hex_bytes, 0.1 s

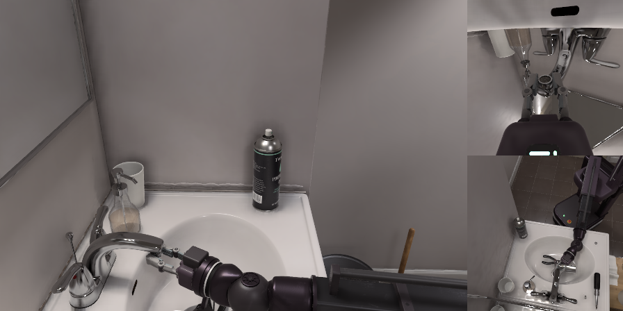R -142 501 560, -86 0 50, -50 0 -86, 22. Camera 1423, 0 46 89, 100 0 0

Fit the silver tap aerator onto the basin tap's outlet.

7FF7FB80968A80A7F9FF2
